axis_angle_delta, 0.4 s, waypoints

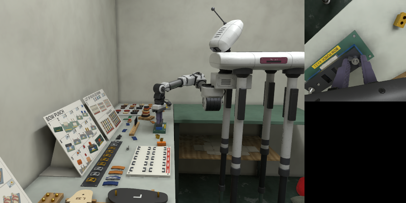R 570 -104 75, 0 1 -100, 42 91 1, 24. Base. Camera 481 1518 516, 8 -98 -18, -100 -8 -1

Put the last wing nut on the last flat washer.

position: 0.0 0.0 1.0; rotation: 0.09 -0.03 -1.00 0.1; gripper: 2.7
base: 0.0 0.0 0.0
